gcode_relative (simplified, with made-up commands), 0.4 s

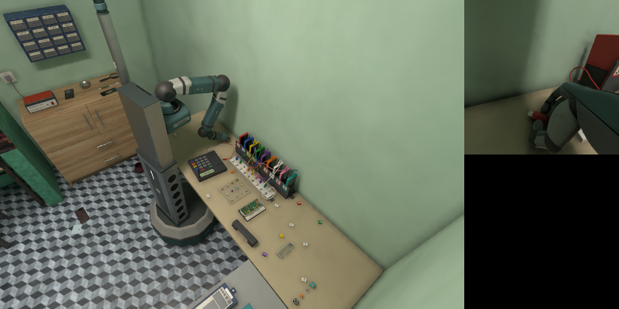R 416 -78 0, 47 33 -82, 57 -82 0, 11, tips 17 28 107, 17 65 109, 6 43 74. Base. Camera -541 -1028 1249, 51 46 -73, 68 -73 1

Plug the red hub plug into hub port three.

G91 G1 X-10.5 Y-9.9 Z16.9 A-6.9 B7.7 C6.3 S9.8
M100 (thumb) 0.9 1.4 -0.3
M100 (index) 0.6 -0.2 -1.1
